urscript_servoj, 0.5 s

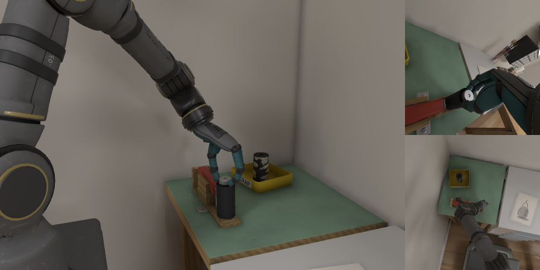R joints -39 19 3 109 -43 63 118, 421 177 97, 0 0 -100, 61 -80 0, 22, tips 11 22 105, 21 56 106, 6 57 106. Torso joints 571. Base. Camera 166 -474 388, 30 91 -28, 95 -31 -2
servoj([-0.6821, 0.3294, 0.0452, 1.9026, -0.7577, 1.1059, 2.0651])
rq_move(185)
set_thumb([0.011, 0.022, 0.105])
set_index([0.021, 0.056, 0.106])
set_middle([0.006, 0.057, 0.106])
set_torso([0.571])
set_base([0.000, 0.000, 0.0000])

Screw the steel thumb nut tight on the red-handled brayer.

servoj([-0.6800, 0.3315, 0.0443, 1.8978, -0.7570, 1.1062, 2.0610])
rq_move(169)
set_thumb([0.013, 0.021, 0.104])
set_index([0.020, 0.059, 0.105])
set_middle([0.006, 0.060, 0.105])
